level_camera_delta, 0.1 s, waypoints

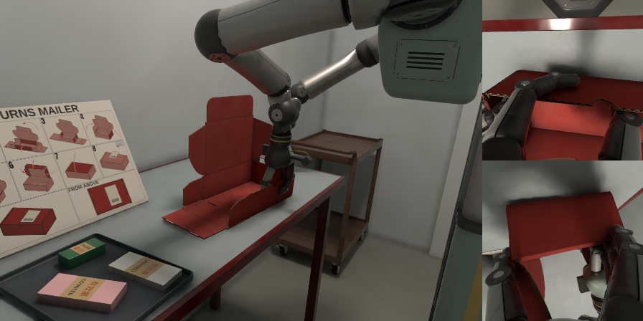R 103 326 1098, -31 61 -73, 87 -12 -47, 126, tips 0 -79 143, 23 74 147, 0 70 148, -23 67 149. L 126 372 997, 2 100 10, -61 9 -78, 124, tips 0 81 142, 23 11 130, 0 -61 151, -23 -60 151. Base. Camera 407, 2 28 96, 100 -6 0

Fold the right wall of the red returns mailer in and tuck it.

R501499500502503504491t500509504i500477506m500498501r500496501 L501495503499500500502t500500500i500500500m500487496r500494498 B500500500
